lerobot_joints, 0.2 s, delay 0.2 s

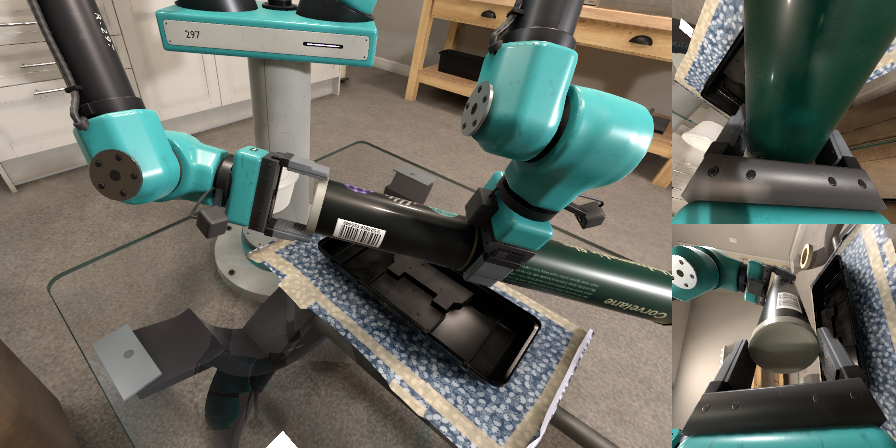R joints -6 82 76 88 58 -85, 616 140 240, 8 98 -18, 32 -19 -93, 76. L joints 15 63 85 -20 40 87, 635 370 193, -16 -16 -97, 98 -11 -14, 72. Camera 975 165 502, -77 2 -63, -3 100 7
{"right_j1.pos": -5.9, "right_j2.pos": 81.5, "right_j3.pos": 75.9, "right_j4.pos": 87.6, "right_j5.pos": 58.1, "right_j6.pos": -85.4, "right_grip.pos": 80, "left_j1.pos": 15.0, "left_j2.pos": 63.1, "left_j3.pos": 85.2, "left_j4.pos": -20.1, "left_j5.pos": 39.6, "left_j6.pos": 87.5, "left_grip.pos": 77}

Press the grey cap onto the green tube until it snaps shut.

{"right_j1.pos": -6.6, "right_j2.pos": 82.1, "right_j3.pos": 75.2, "right_j4.pos": 88.1, "right_j5.pos": 57.7, "right_j6.pos": -85.2, "right_grip.pos": 70, "left_j1.pos": 14.9, "left_j2.pos": 63.0, "left_j3.pos": 85.4, "left_j4.pos": -20.5, "left_j5.pos": 39.5, "left_j6.pos": 88.1, "left_grip.pos": 67}
